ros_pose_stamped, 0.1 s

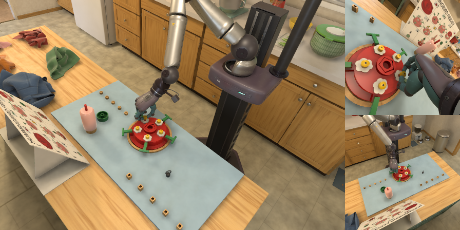R 459 -203 65, 1 -6 -100, 95 -31 2, 5, tips 18 32 106, 18 60 108, 6 45 62, -10 42 56, -22 41 51. Base. Camera 987 322 843, -58 -41 -71, -64 76 9
pose: {position: {x: 0.4591, y: -0.2032, z: 0.0654}, orientation: {x: 0.811, y: 0.585, z: -0.013, w: 0.025}}
gripper: {position: 0.0049}
thumb: {thumb_x: 0.0180, thumb_y: 0.0324, thumb_z: 0.1062}
index: {index_x: 0.0184, index_y: 0.0600, index_z: 0.1079}
middle: {middle_x: 0.0065, middle_y: 0.0447, middle_z: 0.0624}
ring: {ring_x: -0.0103, ring_y: 0.0423, ring_z: 0.0559}
little: {little_x: -0.0218, little_y: 0.0410, little_z: 0.0511}
base: {forward: 0.0000, left: 0.0000, turn_left: 0.000}

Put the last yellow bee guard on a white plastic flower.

pose: {position: {x: 0.4591, y: -0.2034, z: 0.0583}, orientation: {x: 0.810, y: 0.585, z: -0.015, w: 0.027}}
gripper: {position: 0.0000}
thumb: {thumb_x: 0.0186, thumb_y: 0.0366, thumb_z: 0.1034}
index: {index_x: 0.0195, index_y: 0.0533, index_z: 0.1046}
middle: {middle_x: 0.0065, middle_y: 0.0447, middle_z: 0.0623}
ring: {ring_x: -0.0106, ring_y: 0.0426, ring_z: 0.0556}
little: {little_x: -0.0213, little_y: 0.0410, little_z: 0.0510}
